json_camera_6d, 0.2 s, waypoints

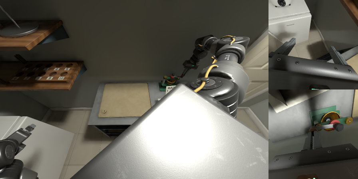R 469 -154 834, -10 58 81, -99 -7 -7, 7. L -546 226 423, -61 10 79, 54 -68 50, 110. Base. Head -41 54. Camera 811, 0 -59 -81
{"right": {"position": [0.469, -0.154, 0.834], "rotation": [-0.013, 0.812, -0.584, -0.995, -0.070, -0.075], "gripper": 0.007}, "left": {"position": [-0.546, 0.226, 0.423], "rotation": [-0.585, -0.727, -0.359, 0.536, -0.679, 0.502], "gripper": 0.110}, "base": [0.000, 0.000, 0.000], "head": [-0.708, 0.939]}

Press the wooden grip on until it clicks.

{"right": {"position": [0.465, -0.159, 0.826], "rotation": [-0.013, 0.809, -0.587, -0.998, -0.044, -0.039], "gripper": 0.009}, "left": {"position": [-0.546, 0.225, 0.423], "rotation": [-0.586, -0.727, -0.359, 0.536, -0.679, 0.502], "gripper": 0.110}, "base": [0.000, 0.000, 0.000], "head": [-0.707, 0.938]}
